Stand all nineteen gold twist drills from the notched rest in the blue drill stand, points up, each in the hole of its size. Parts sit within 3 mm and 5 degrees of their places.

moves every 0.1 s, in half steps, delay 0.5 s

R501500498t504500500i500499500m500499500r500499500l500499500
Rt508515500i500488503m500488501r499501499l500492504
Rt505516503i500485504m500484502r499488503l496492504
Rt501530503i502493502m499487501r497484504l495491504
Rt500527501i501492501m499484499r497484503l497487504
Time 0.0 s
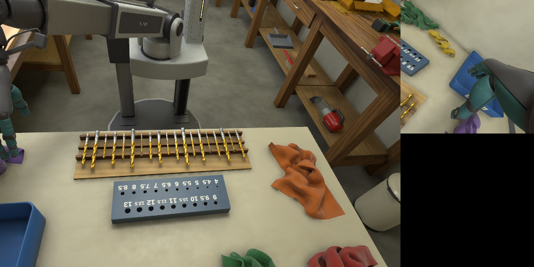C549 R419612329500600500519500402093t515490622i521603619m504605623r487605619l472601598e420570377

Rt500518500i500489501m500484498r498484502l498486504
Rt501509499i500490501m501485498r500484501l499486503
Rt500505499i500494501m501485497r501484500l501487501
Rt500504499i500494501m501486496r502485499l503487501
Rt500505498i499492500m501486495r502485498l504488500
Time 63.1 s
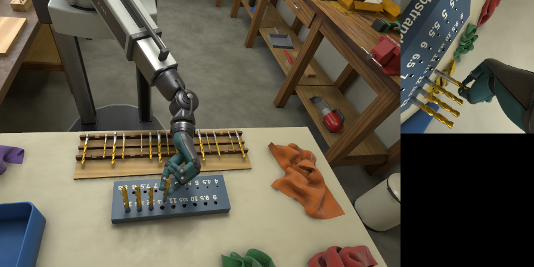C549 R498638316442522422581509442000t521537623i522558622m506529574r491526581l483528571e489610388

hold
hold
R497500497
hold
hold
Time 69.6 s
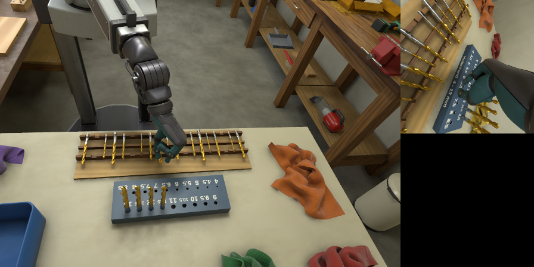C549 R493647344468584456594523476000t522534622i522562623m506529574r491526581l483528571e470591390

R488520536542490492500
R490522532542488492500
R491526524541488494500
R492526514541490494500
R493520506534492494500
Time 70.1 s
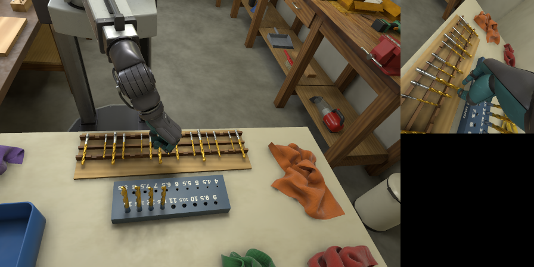C549 R491651356478597487598522495000t522534622i522562623m506529574r491526581l483528571e464590382

R496514500525494497500
R497506497513496499500
R499502497506498500500
hold
hold
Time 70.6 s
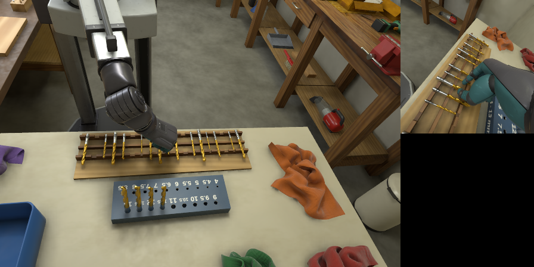C549 R489657364484597519598514511000t522534622i522562623m506529574r491526581l483528571e461597371

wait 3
R500502500
hold
R498500499
hold
hold
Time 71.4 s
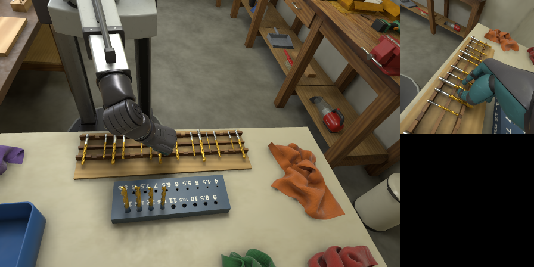C549 R489658364485595527598512515000t522534622i522562623m506529574r491526581l483528571e461601365

R499506497
R497512497
R497520497499500502500
R499522497
R498518499
R498512499
hold
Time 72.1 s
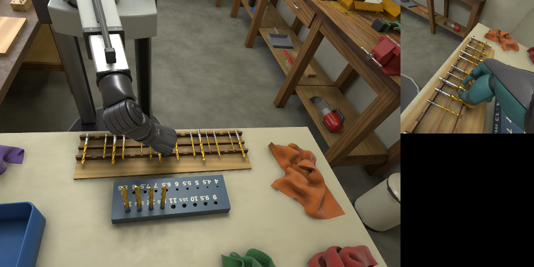C549 R489659364485595527598512515000t522534622i522562623m506529574r491526581l483528571e461601365

hold
R499500497
hold
Rt500504500i500493499
hold
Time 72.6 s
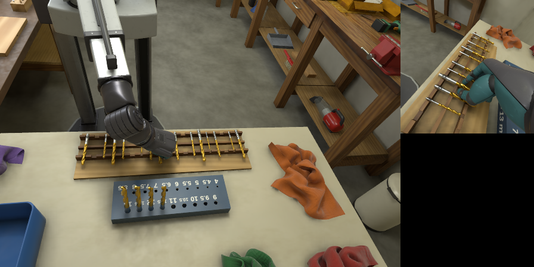C549 R489663364484595527598513515000t522534622i522562623m506529574r491526581l483528571e461605365

hold
Rt500504499i499494498
Rt499506499i498491498
Rt499508498
Rt500510497i499492498
Rt501511496i500490497
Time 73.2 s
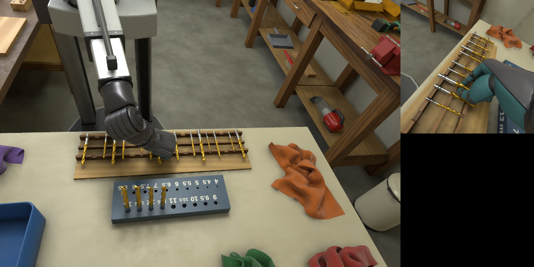C549 R489664364484595527598513515000t522536623i522558622m506529574r491526581l483528571e462605365

Rt502512494
hold
hold
hold
hold
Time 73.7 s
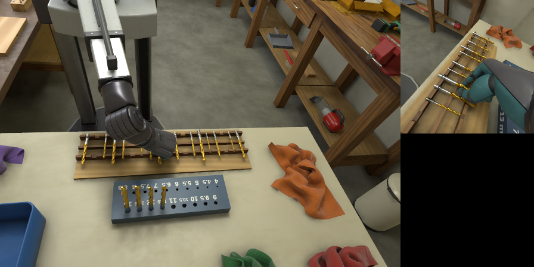C549 R489663364484595527598513515000t520536623i520557622m506529574r491526581l483528571e462605365

hold
R501496498
R501492498
R499484497
R498478499
R498474499
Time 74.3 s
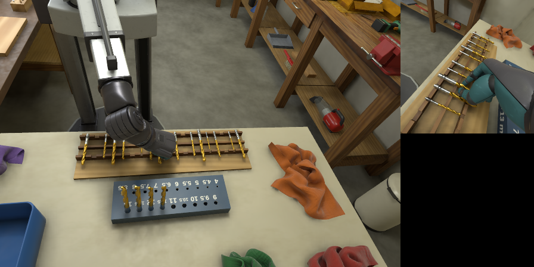C549 R489664364484595527598513515000t521537622i521557622m506529574r491526581l483528571e462605365

R498474499
R498482499
hold
hold
R499500497
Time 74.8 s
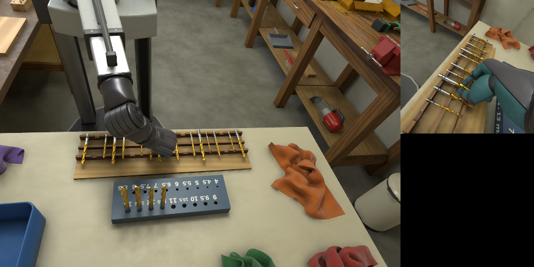C549 R489660364484595527598513515000t521536622i521557622m506529574r491526581l483528571e462603365

R499498497500502500500
R500492496490504503500
R501488492480506503500
R505482482470510506500
R506480468465512508500
R511478461463512507500
R512480458461512506500
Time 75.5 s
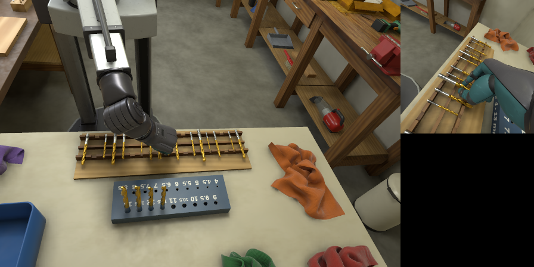C549 R489657364484595527598513514000t521536622i521557622m506529574r491526581l483528571e462600365

R512482458461512506500
R515482456461512506500
R515482456460512508500
R517484457460512508500
R517484457460512508500
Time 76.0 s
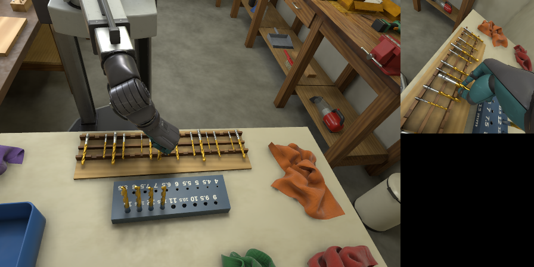C549 R490653358480598504598520502000t521536622i521557622m506529574r491526581l483528571e464592374

R516484459461512506500
R516486459461512506500
R517486457458512508500
R519486456458512508500
R520486459460512508500
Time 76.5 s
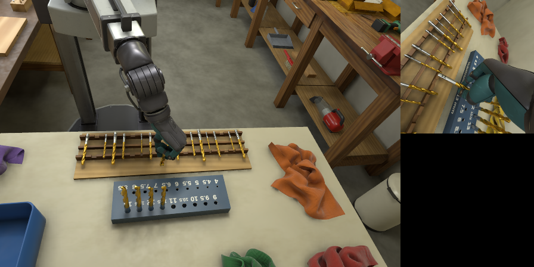C549 R494648345472592473596524483000t521536622i521557622m506529574r491526581l483528571e470589381

R520488459460512508500
R521490457461512506500
R519490456461512506500
R518494458460514508500
R514498463460514508500
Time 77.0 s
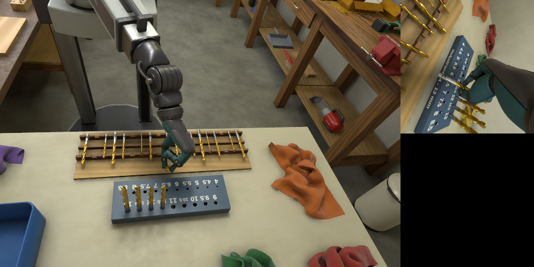C549 R498644334462575447591521465000t521536622i521557622m506529574r491526581l483528571e478592387

R512502470460512508500
R508504479467510507500
R505506487474506505500
R498504493486504503500
hold
